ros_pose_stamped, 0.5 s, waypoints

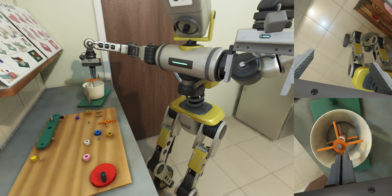R 252 -583 145, 10 10 -99, 73 -69 0, 2. L 195 281 309, 0 0 -100, 0 -100 0, 110. Base. Camera 613 359 441, -59 -67 -44, -74 67 -3
right_pose: {position: {x: 0.2517, y: -0.5831, z: 0.1452}, orientation: {x: -0.916, y: -0.394, z: -0.064, w: 0.029}}
right_gripper: {position: 0.0018}
left_pose: {position: {x: 0.1949, y: 0.2810, z: 0.3092}, orientation: {x: 1.000, y: 0.000, z: 0.000, w: 0.000}}
left_gripper: {position: 0.1100}
base: {forward: 0.0000, left: 0.0000, turn_left: 0.000}

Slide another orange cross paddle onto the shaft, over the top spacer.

right_pose: {position: {x: 0.2517, y: -0.5831, z: 0.0952}, orientation: {x: -0.916, y: -0.394, z: -0.065, w: 0.029}}
right_gripper: {position: 0.0003}
left_pose: {position: {x: 0.1949, y: 0.2799, z: 0.3094}, orientation: {x: 1.000, y: 0.000, z: 0.000, w: 0.000}}
